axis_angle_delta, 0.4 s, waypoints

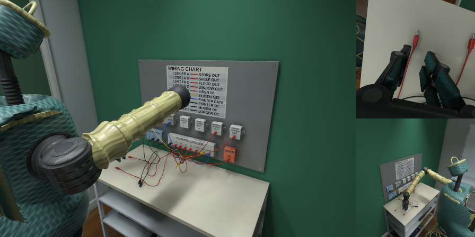R 570 206 100, 0 12 -99, 100 -1 0, 28. Camera -180 -747 766, 79 52 -34, 54 -84 -2

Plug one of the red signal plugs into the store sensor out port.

position: -0.3 0.6 -5.0; rotation: 0.14 0.01 0.99 2.8
